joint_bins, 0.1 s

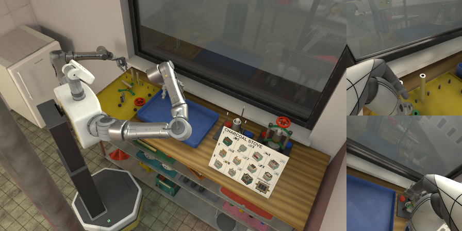R joints 82 66 -41 116 -103 100 -117, 532 -177 1255, 0 0 -100, 100 0 0, 104, tips 9 -10 133, 25 112 135, 6 113 135, -11 113 131. L joints 2 83 -16 101 89 -33 28, 570 547 949, 8 -45 -89, -98 -18 0, 1, tips 16 -38 134, 17 -63 136, 6 -47 80, -11 -43 71. Torso joints 774. Base. Camera -164 -1200 2407, 38 55 -74, 82 -58 -1

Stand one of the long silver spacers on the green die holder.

128 128 128 128 128 128 128 255 128 128 128 128 128 128 128 128 128 128 128 128 129 117 130 117 142 124 107 33 127 131 128 128 125 129 128 128 128 128 128 128 128 128 128 128
